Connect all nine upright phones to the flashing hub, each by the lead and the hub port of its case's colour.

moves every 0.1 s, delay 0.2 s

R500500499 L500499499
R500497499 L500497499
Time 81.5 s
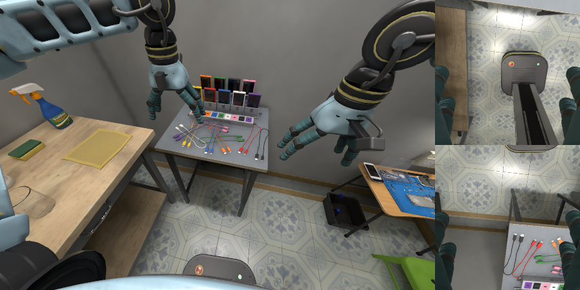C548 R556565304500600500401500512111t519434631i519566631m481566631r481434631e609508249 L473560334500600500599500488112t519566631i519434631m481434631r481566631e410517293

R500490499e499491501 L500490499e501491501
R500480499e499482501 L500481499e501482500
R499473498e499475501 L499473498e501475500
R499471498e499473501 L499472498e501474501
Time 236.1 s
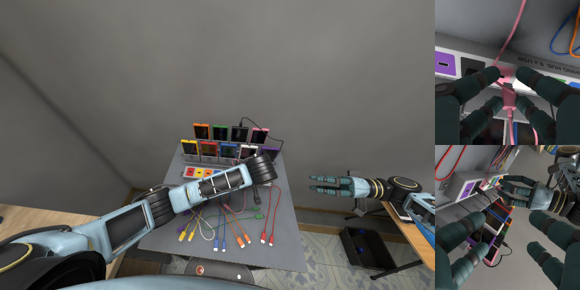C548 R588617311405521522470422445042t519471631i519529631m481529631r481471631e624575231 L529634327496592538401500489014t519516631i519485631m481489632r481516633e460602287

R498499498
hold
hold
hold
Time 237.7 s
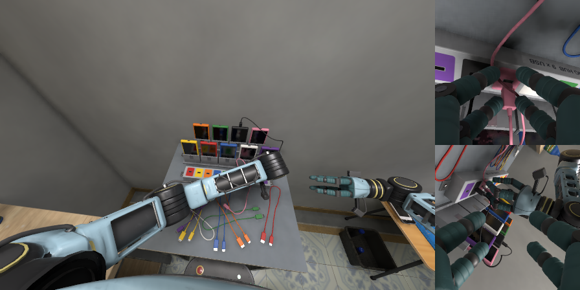C548 R588617311405521522471422445042t519471631i519529631m481529631r481471631e624575231 L533639329486593535403494477014t519516631i519485631m481489632r481516633e468599286

L499504500
hold
hold
hold
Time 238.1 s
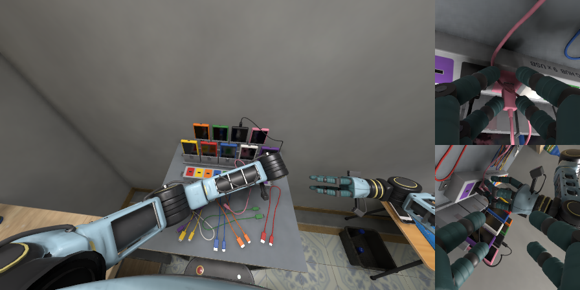C548 R588617311405521522471422445042t519471631i519529631m481529631r481471631e624575231 L533640329486593535403494477014t519516631i519485631m481490632r481517634e468599286

hold
hold
hold
hold
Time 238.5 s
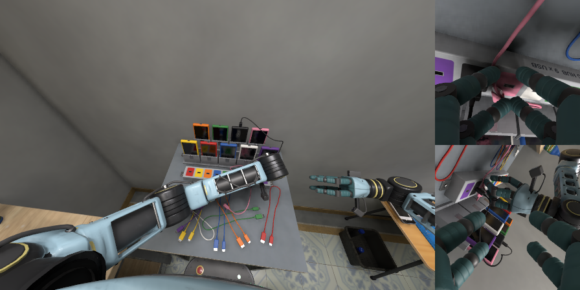C548 R588617311405521522471422445042t519471631i519529631m481529631r481471631e624575231 L533640329486593535403494477014t519516631i519485631m481498629r481510631e468599286

hold
hold
hold
hold
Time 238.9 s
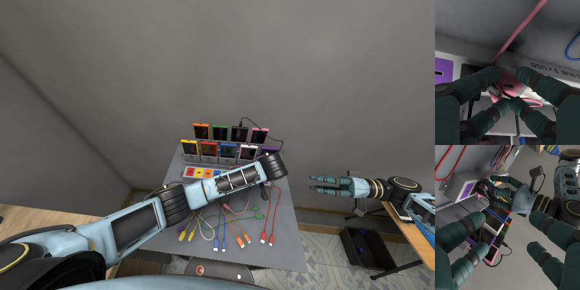C548 R588617311405521522471422445042t519471631i519529631m481529631r481471631e624575231 L533640329486593535403494477014t519516631i519485631m481498629r481510631e468599286

hold
hold
hold
hold
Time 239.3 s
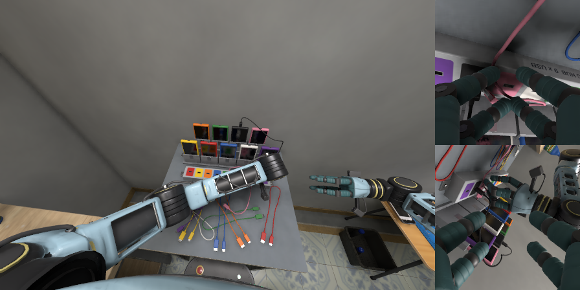C548 R588617311405521522471422445042t519471631i519529631m481529631r481471631e624575231 L533640329486593535403494477014t519516631i519485631m481498629r481510631e468599286

hold
hold
hold
hold
